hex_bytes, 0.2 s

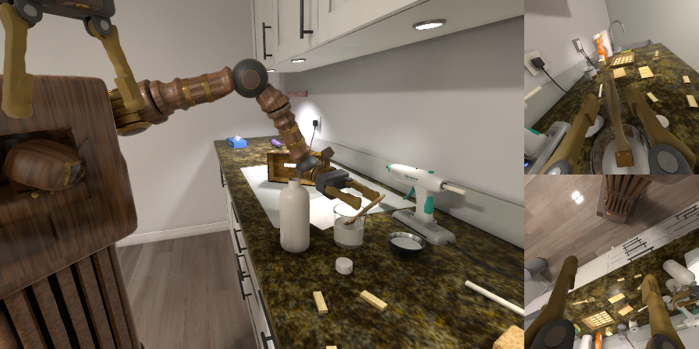R -195 -1 292, 0 100 0, 52 0 85, 100. L 225 241 546, 47 14 -87, -88 0 -48, 43. Camera 378, -1 30 95, 100 4 0

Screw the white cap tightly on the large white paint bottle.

7EA88F8968008898AC00082781474B87F7547E8918
